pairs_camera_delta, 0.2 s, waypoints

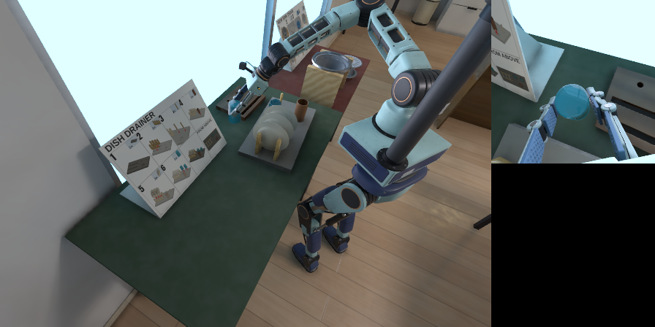R -46 -244 1097, -60 55 58, -11 -78 62, 54. Base. Camera 796, 4 -64 -77

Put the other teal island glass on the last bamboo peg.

position x=+24 y=-37 z=-25 rotation rx=-0.4 ry=+2.2 rz=+2.5 grip=-10
